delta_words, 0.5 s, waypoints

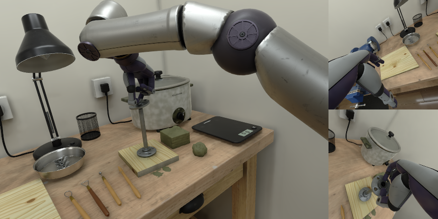R -87 168 608, 0 100 -4, 39 4 92, 3, tips 17 31 113, 25 69 114, 5 31 79, -11 28 71. L -274 87 179, 0 100 0, 80 0 -60, 106, tips 17 12 136, 28 -115 137, 5 -116 138, -18 -116 134. Camera 1229, -3 30 95, 99 10 0

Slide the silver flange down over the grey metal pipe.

R right 0 close 3t500505497i500496499m500500500r500500501
